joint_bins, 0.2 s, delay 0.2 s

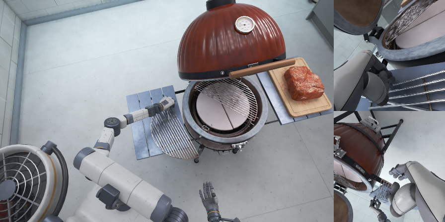R joints -44 13 33 113 91 -59 97, 287 -260 937, 80 59 9, 6 6 -100, 41, tips 21 44 80, 21 100 125, 4 99 125, -13 101 122, -38 122 87. L joints 50 32 -79 53 22 -9 51, 611 180 856, 31 -9 -95, -91 26 -32, 0, tips 21 -44 80, 18 -47 124, 6 -44 74, -10 -40 66, -22 -38 60. Torso joints 690. Camera 144 -170 2108, 30 27 -91, 53 -84 -7

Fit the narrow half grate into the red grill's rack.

128 128 128 128 128 128 128 109 128 128 128 128 128 128 128 128 128 128 128 128 128 128 128 127 126 128 124 127 130 128 0 128 128 128 128 128 128 128 128 128 128 128 128 128 128 128 128
